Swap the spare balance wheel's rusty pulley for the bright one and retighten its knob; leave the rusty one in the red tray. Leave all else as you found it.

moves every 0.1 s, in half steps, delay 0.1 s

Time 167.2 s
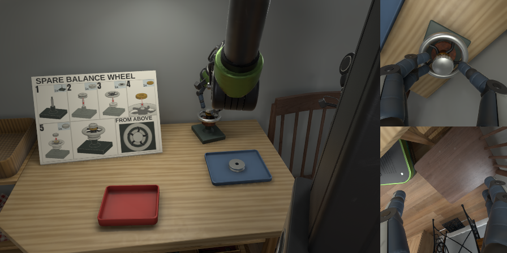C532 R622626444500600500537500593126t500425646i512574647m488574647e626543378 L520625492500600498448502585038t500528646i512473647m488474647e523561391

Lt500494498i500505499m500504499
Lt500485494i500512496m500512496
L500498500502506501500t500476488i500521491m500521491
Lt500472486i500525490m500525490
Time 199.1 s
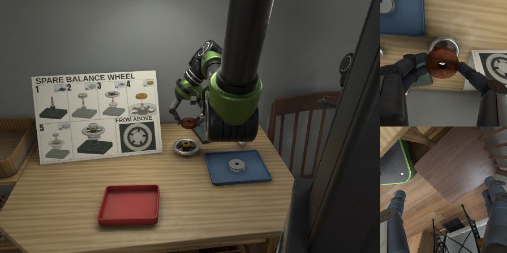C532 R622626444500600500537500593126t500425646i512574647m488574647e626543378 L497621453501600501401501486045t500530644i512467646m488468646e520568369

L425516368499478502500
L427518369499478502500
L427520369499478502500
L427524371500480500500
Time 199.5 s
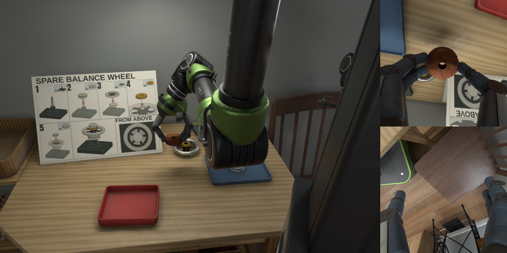C532 R622626444500600500537500593126t500425646i512574647m488574647e626543378 L485624433500600501403500474045t500530644i512467646m488468646e521569353

L427526371500480500500
L429528371499478502500
L429530371499478502500
L430534374499478502500
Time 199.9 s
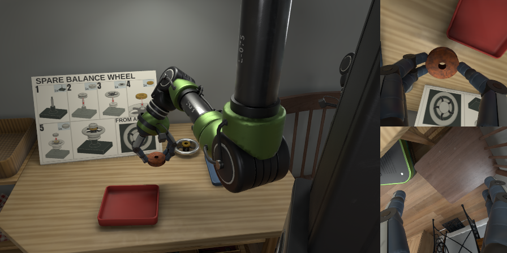C532 R622626444500600500537500593126t500425646i512574647m488574647e626543378 L473629413501600501407501463045t500530644i512467646m488468646e527568341

L436538384499478502500
L446540399498480501500
L460536425498480501500
L474532452499484502500
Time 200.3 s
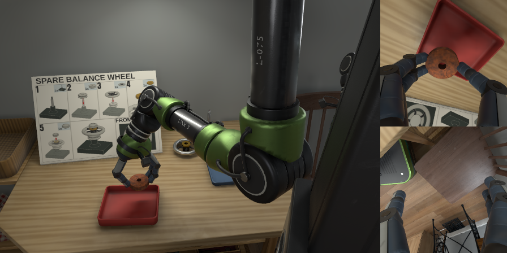C532 R622626443500600500537500593126t500425646i512574647m488574647e626542378 L463635396501600500412501453045t500530644i512467646m488468646e533568338

L486520474
hold
L498502493500498500500
hold
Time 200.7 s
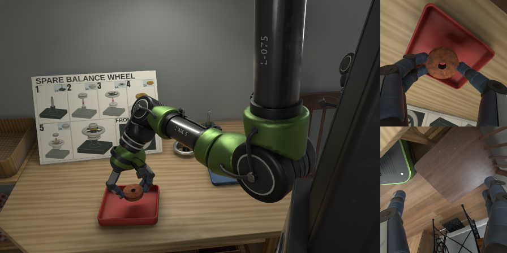C532 R622626444500600500537500593126t500425646i512574647m488574647e626542378 L462638393500600500414500449045t500530644i512467646m488468646e534567339

hold
hold
L501502498
L501508498
L500520500
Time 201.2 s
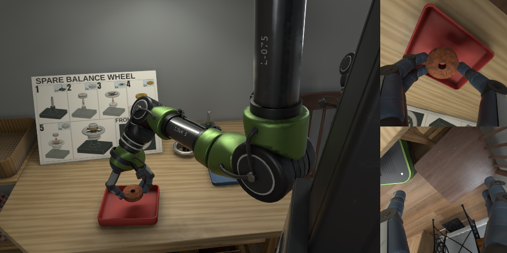C532 R622626444500600500537500593126t500425646i512574647m488574647e626542378 L461638393500600500414500449045t500530644i512467646m488468646e534568339

L498530499
L498540499
L501546498
L501542496
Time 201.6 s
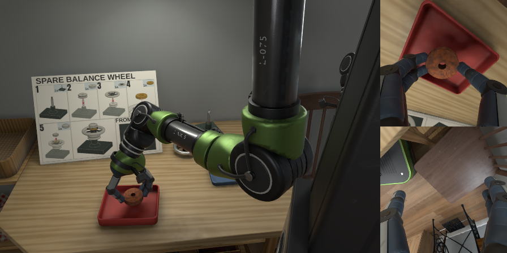C532 R622626444500600500537500593126t500425646i512574647m488574647e626542378 L461644393500600500414500449045t500530644i512467646m488468646e533568340

L501536496
L501524498
L501516498t500478493i500521495m500520495
Lt500492499i500507499m500507499
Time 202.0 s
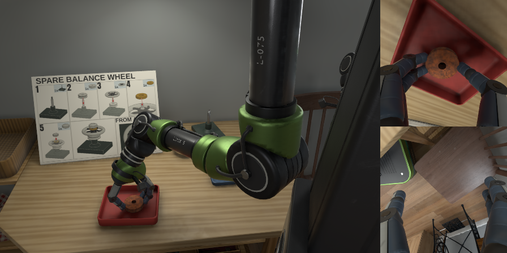C532 R622626444500600500537500593126t500425646i512574647m488574647e626542378 L461650393500600500414500449046t500530644i512467646m488468646e532568341

L501500498t500501500i500499500m500499500
Lt500502500i500498500m500498500
Lt500503500i500497500m500497500
Lt500503500i500496500m500496500
Lt500511500i500490500m500490500
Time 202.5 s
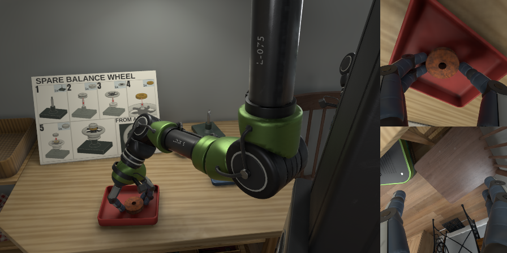C532 R622626444500600500537500593126t500425646i512574647m488574647e626542378 L461650393500600500414500449052t500534645i512464646m488465646e532568341

Li500493500m500492500
hold
Lt500503501
L501498498
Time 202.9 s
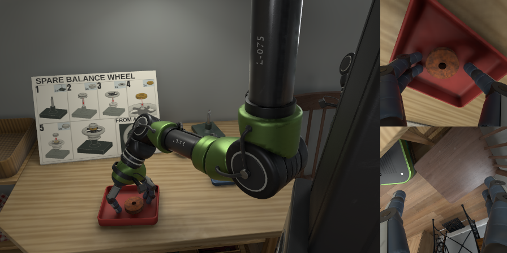C532 R622626444500600500537500593126t500425646i512574647m488574647e626542378 L461650393500600500414500449070t500544645i512457647m488457646e532568341

L501494498
L501488498
L501478498
L502468499
L519458507500504500500
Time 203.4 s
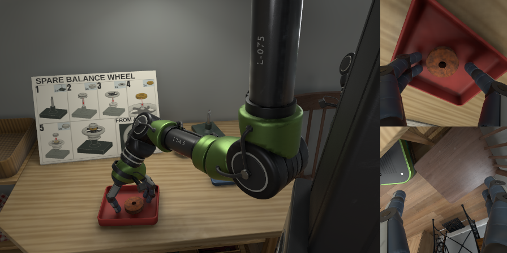C532 R622626444500600500537500593126t500425646i512574647m488574647e626542378 L461648393500600500414500449070t500544646i512457647m488457646e532568341

L540452521500508500500
L571456537500514500500
L592462551500518500500
L608472560500522500500
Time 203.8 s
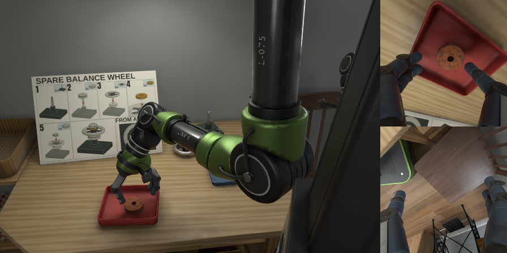C532 R622626444500600500537500593126t500425646i512574647m488574647e626542378 L468641397500600500412500453070t500544646i512457647m488457646e533567336

L615480564500524500500
L619486565501524498500
L619490565501524498500
L621494567501524498500
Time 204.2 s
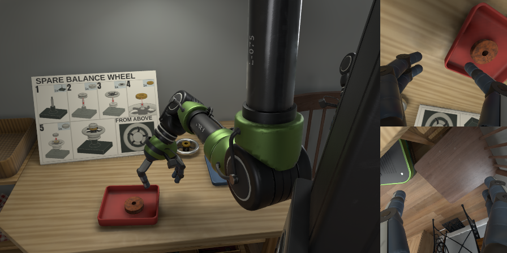C532 R622626443500600500537500593126t500425646i512574647m488574647e626542378 L486638407499600500407499464070t500544646i512457646m488457646e527567332

L621496567501524498500
L621498567501524498500
L621500565501522496500
L621502567501522496500
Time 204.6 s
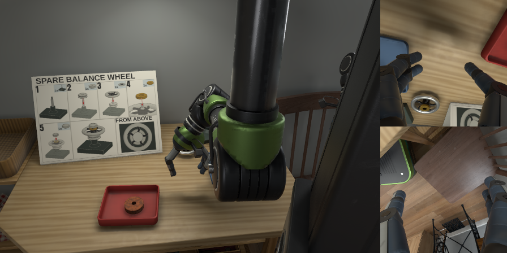C532 R622626444500600500537500593126t500425646i512574647m488574647e626542378 L505638418499600500403499477070t500544646i512457646m488457646e521568338

L623504568501522496500
L623508568501524498500
L621510565501524498500
L612512561501524498500
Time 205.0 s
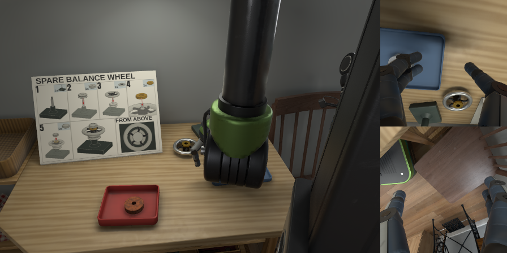C532 R622626444500600500537500593126t500425646i512574647m488574647e626543378 L524639429499600500401499489070t500544646i512457646m488457646e521569350

L600512553501524498500
L576514541501520498500
L554514529501518498500
L531510516501512498500
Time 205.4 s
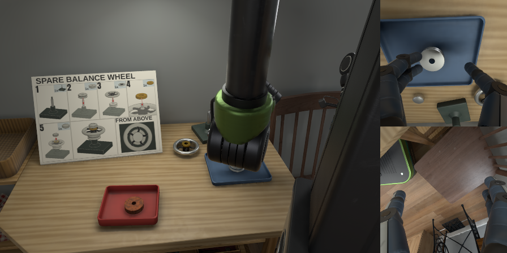C532 R622626444500600500537500593126t500425646i512574647m488574647e626543378 L539641438499600500400499501070t500544646i512457646m488457646e524569359

L515506506
hold
hold
hold
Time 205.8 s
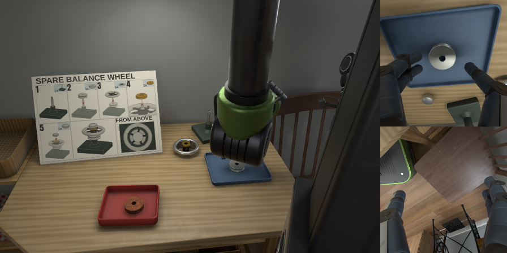C532 R622626444500600500537500593126t500425646i512574647m488574647e626543378 L541642439500600500400500506070t500544646i512457646m488457646e525569360

hold
hold
hold
hold
L500500500
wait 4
L501502498
L501508498
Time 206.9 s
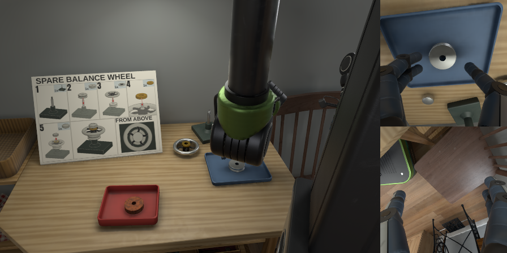C532 R622626444500600500537500593126t500425646i512574647m488574647e626543378 L541643439500600500400500506070t500544646i512457646m488457646e525569361

L501516498
L501524496
L499532496
L501534498t500496500i500504500m500505500
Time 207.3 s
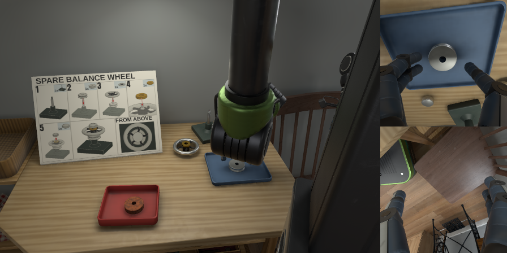C532 R622626444500600500537500593126t500425646i512574647m488574647e626543378 L541645439500600500400500506070t500544646i512457646m488457646e525569361

L501528498t500488500i500512500m500512500
L501520498i500512500m500512500
Lt500488499i500512500m500512500
Lt500497499i500502500m500502500
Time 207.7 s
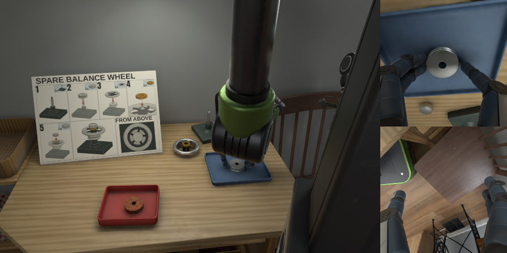C532 R622626444500600500537500593126t500425646i512574647m488574647e626543378 L542650439500600500400500506051t500534646i512466647m488467646e526569362

Lt500488496i500508498m500508498
Lt500476492i500518495m500518495
Lt500469488i500524493m500524493
Lt500471489
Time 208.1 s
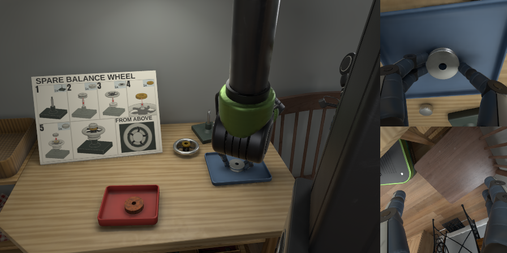C532 R622626444500600500537500593126t500425646i512574647m488574647e626543378 L541650439500600500400500506046t500531644i512468646m488468646e526569362

Lt500470489i500526493m500526493
L501496498
L501490498
L501484498
L500474500
L497454503
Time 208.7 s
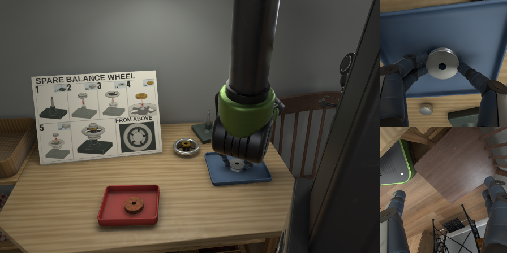C532 R622626444500600500537500593126t500425646i512574647m488574647e626543378 L541649439500600500400500506045t500531644i512468646m488468646e525569362

L494432513
L485408533
L477396556500502500500
L467396578
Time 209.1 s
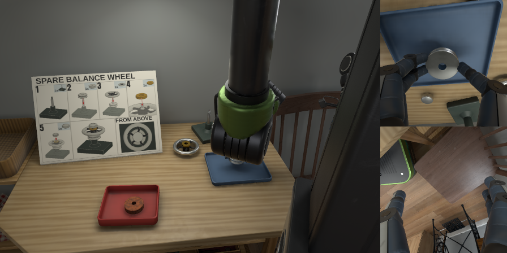C532 R622626443500600500537500593126t500425646i512574647m488574647e626543378 L540639442500600500400500506045t500531644i512468646m488468646e525569363

L458404594
L455416608
L451426613
L450438619
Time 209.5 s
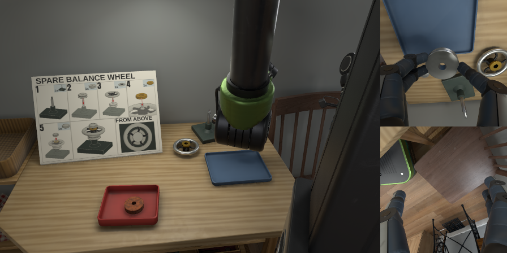C532 R622626444500600500537500593126t500425646i512574647m488574647e626543378 L534624458501600500400501506045t500531644i512468646m488468646e527566375

L447446622
L446458626502502501500
L446470624
L453490607
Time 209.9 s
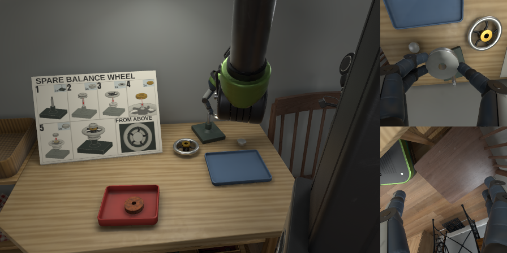C532 R622626444500600500537500593126t500425646i512574647m488574647e626543378 L525617478501600500400501507045t500531644i512468646m488468646e528560393

L463510585
L478522552
L489522524
L498514506
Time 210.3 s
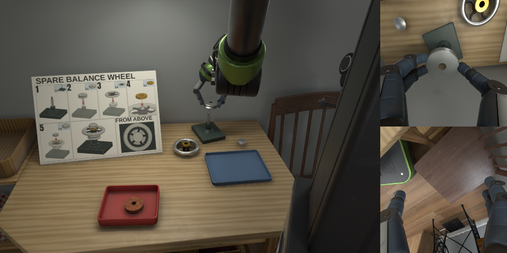C532 R622626444500600500537500593126t500425646i512574647m488574647e626543377 L519619491500600500400501507045t500531644i512468646m488468646e527554404

L501506498
hold
hold
hold
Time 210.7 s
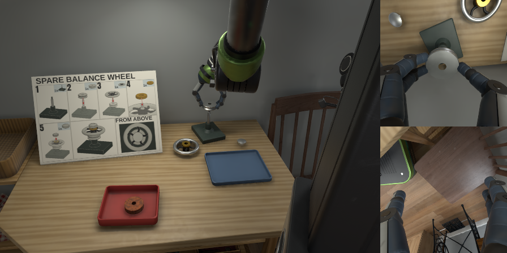C532 R622626444500600500537500593126t500425646i512574647m488574647e626543377 L519620492500600500400500507045t500531644i512468646m488468646e527554404

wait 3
L501494496t500471490i500526492m500527492
hold
L503494497
hold
hold
L501504496501500498500
L501512496503500497500
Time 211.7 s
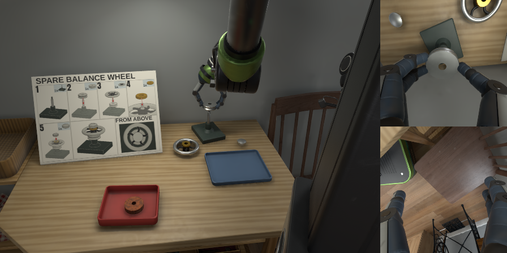C532 R622626444500600500537500593126t500425646i512574647m488574647e626543378 L520620492500600500400500507045t500531644i512468646m488468646e527554404

L501518496
L501520498
L501522498
L501524498
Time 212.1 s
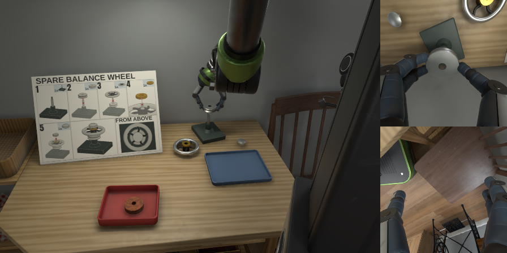C532 R622626444500600500537500593126t500425646i512574647m488574647e626543378 L520623492502600501400502507045t500531644i512468646m488468646e527554404

L501532496
L501538496
L501542496
L501544498
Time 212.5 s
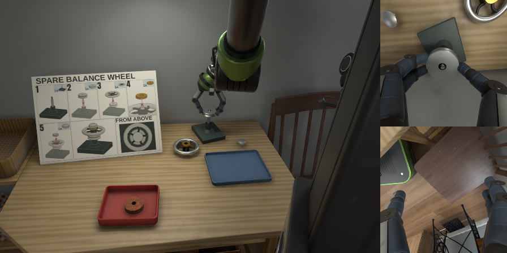C532 R622626444500600500537500593126t500425646i512574647m488574647e626543378 L520629492502600501400502507045t500531644i512468646m488468646e527553406

L501538496
L501532496
L501522496
L501514496t500478494i500520494m500521494
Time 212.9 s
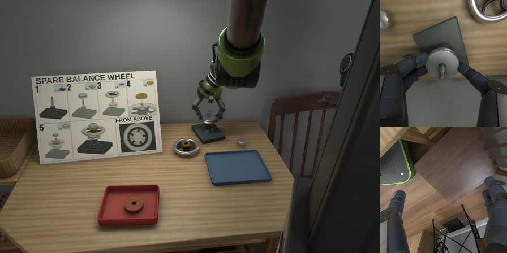C532 R622626444500600500537500593126t500425646i512574647m488574647e626543377 L519636492502600501400502507045t500531644i512468646m488468646e527551408

Lt500492499i500507499m500507499
Lt500501500i500499500m500499500
Lt500502500i500498500m500498500
Lt500503500i500497500m500497500
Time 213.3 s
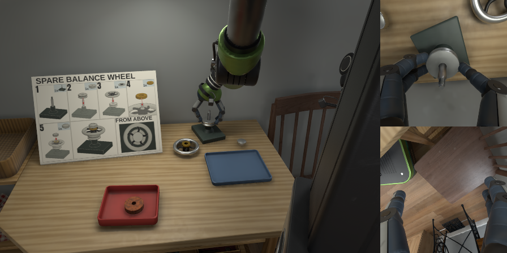C532 R622626444500600500537500593126t500425646i512574647m488574647e626543377 L520638492502600502400502507049t500533645i512467646m488467646e527551408

L501498498t500503500i500496500m500496500
Lt500510500i500491500m500490500
Lt500509501m500492500
hold
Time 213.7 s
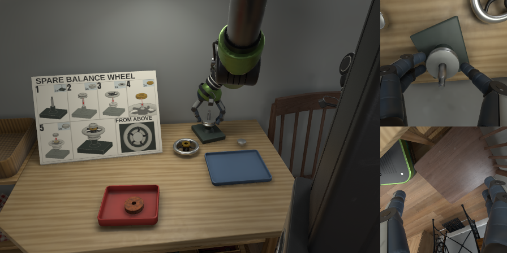C532 R622626444500600500537500593126t500425646i512574647m488574647e626543378 L520638492502600502400502507061t500539645i512461647m488461646e527551408

hold
L501490496
L501484496
L501474496
L501464496
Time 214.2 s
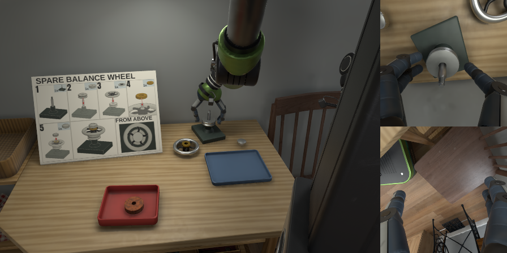C532 R622626444500600500537500593126t500425646i512574647m488574647e626543378 L520636492502600502400502507069t500544645i512457646m488457646e527552408

L501452498
L501442498
L501436496
L498436491t500504500i500496500m500496500
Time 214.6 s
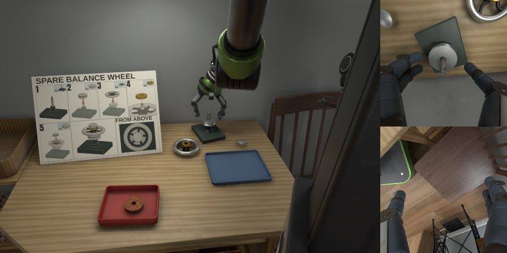C532 R622626444500600500537500593126t500425646i512574647m488574647e626543378 L519629492502600502400502507069t500544645i512457646m488457646e527554405

L481446470t500513500i500488500m500487500
L459464444500496500500t500520500i500480500m500480500
L439494420498494499500t500519500i500481500m500481500
L428522406498492501500m500488500
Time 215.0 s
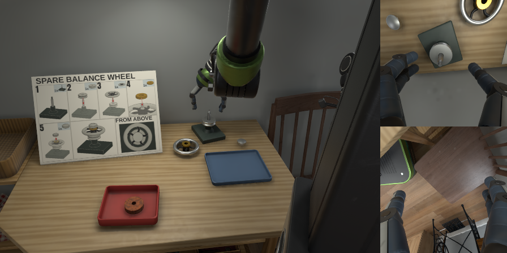C532 R622626444500600500537500593126t500425646i512574647m488574647e626543378 L516622487502600502400502506098t500558646i512443647m488443647e525558397

L425546401498492501500
L429560402499490502500
L436566413499490502500
L449568428499492502500
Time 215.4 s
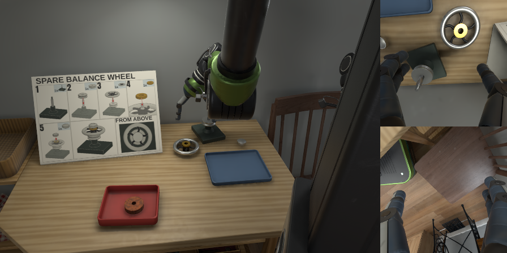C532 R622626444500600500537500593126t500425646i512574647m488574647e626543378 L504629472502600501400502502114t500566646i512435647m488435647e521564383

L464558449499492504500
L480546468
L490528483499496502500
hold
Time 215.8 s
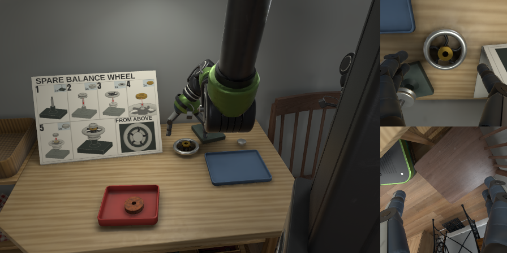C532 R622626444500600500537500593126t500425646i512574647m488574647e626543378 L498638464500600501400500498114t500567646i512435647m488435647e520566379

hold
hold
hold
L501502498
L501508498
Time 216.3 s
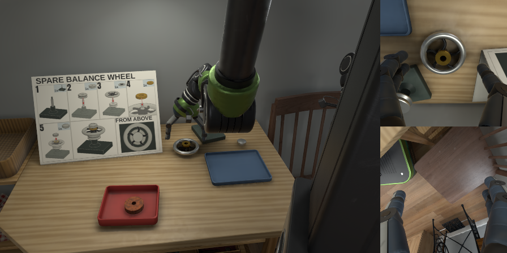C532 R622626444500600500537500593126t500425646i512574647m488574647e626543378 L498639464500600500400500497114t500567646i512435647m488435647e520566379

L500518500
L501528498
L501536498
L501538498
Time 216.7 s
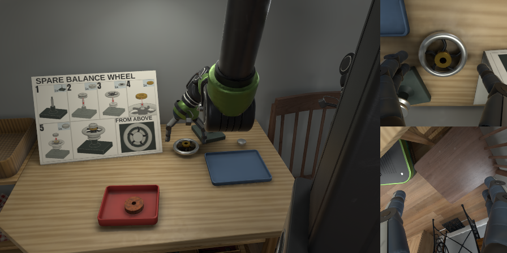C532 R622626444500600500537500593126t500425646i512574647m488574647e626543378 L498644464500600500400500497114t500567646i512435647m488435647e520565381

L501536498
L501530498t500496500i500504500m500504500
L501520498t500488500i500512500m500512500
L502512499
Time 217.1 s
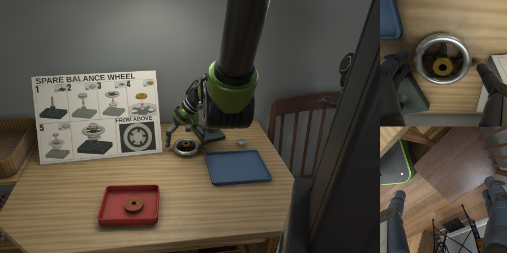C532 R622626444500600500537500593126t500425646i512574647m488574647e626543378 L498649464500600500400500497110t500565646i512437647m488437647e520565382

L502506499t500489500i500512500m500512500
Lt500499500i500501500m500501500
Lt500489501i500509501m500508501
Lt500475500i500519501m500518501
Lt500466497i500526500m500526500
Li500526500
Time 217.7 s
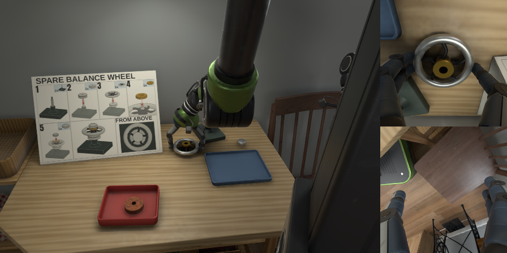C532 R622626444500600500537500593126t500425646i512574647m488574647e626543378 L498650464500600500400500497090t500553646i512446647m488446647e520564383

Lt500464495i500530498m500529498
Lt500465495
L501496496m500530498
L501492496
L501486498
L501478498
L502464501
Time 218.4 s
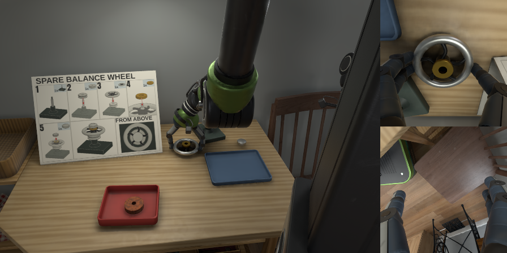C532 R622626444500600500537500593126t500425646i512574647m488574647e626543378 L498649464500600500400500497089t500553645i512446647m488446647e520565382

L504446501500502500500
L510420511500504500500
L519400522500506500500
L531390537500506500500
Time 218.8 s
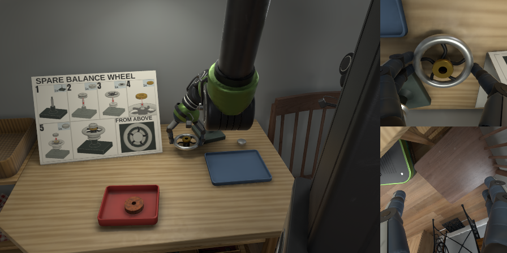C532 R622626444500600500537500593126t500425646i512574647m488574647e626543378 L498641465500600500400500498089t500553645i512446647m488446647e520565381

L542390551500506500500
L553398564500508500500
L560408572500508500500
L566420578500508500500
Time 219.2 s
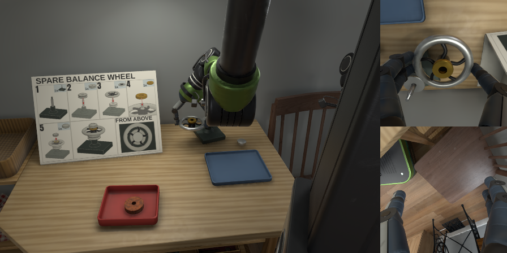C532 R622626444500600500537500593126t500425646i512574647m488574647e626543378 L505625473500600500400500502089t500553645i512446647m488446647e522563387

L571434585500506500500
L568456580500506500500
L560482570500506500500
L543504549
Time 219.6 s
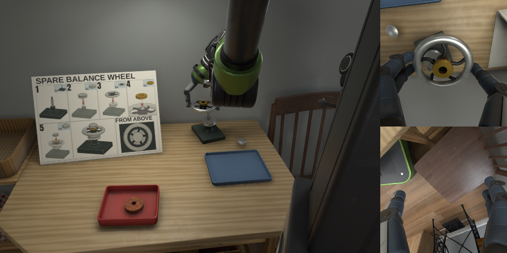C532 R622626444500600500537500593126t500425646i512574647m488574647e626543378 L514616485500600500400500505089t500553645i512446647m488446647e525558397

L526516528
L511514511
L504508501
hold
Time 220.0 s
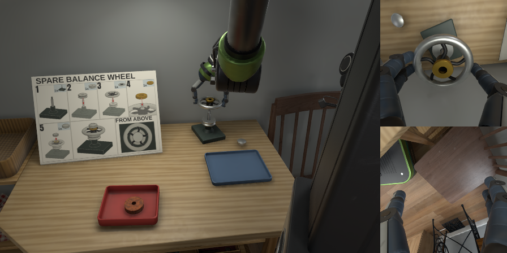C532 R622626444500600500537500593126t500425646i512574647m488574647e626543377 L520619492500600499400500507089t500553645i512446647m488446647e527554405

hold
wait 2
L501502496
L501510496
L501516496
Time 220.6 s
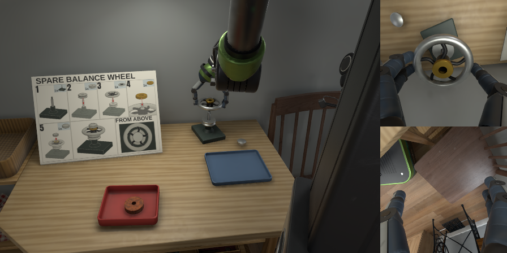C532 R622626444500600500537500593126t500425646i512574647m488574647e626543377 L520619492500600500400500507089t500553645i512446647m488446647e527554405

L501518496
L501518498
L501522496
L501528498
